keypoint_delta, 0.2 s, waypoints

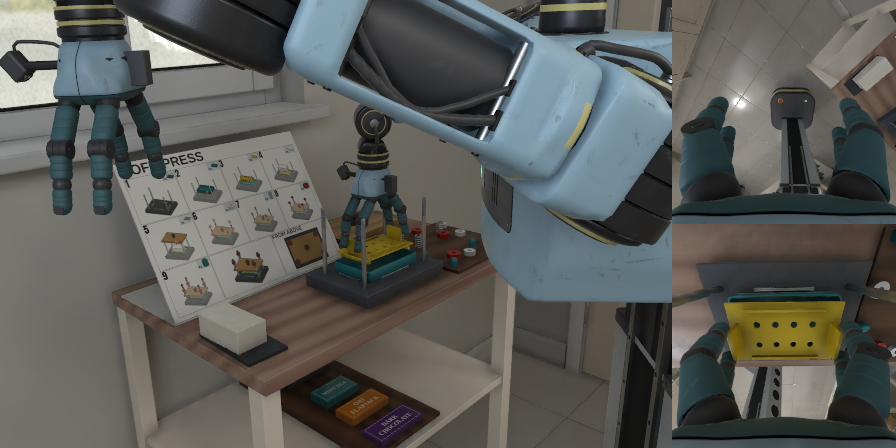R 61 395 1145, 0 100 -1, 71 0 70, 112, tips 19 -64 131, 19 67 130, -19 67 130, -19 -65 131. L -221 142 597, 0 100 0, 10 0 99, 112, tips 19 66 131, 19 -66 131, -19 -66 131, -19 66 131. Base. Camera 489, -1 31 95, 100 3 0

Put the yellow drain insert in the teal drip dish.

R500503500509501508493501492t500512503i500480505m500481506r500515504 L500500500500500500500500500
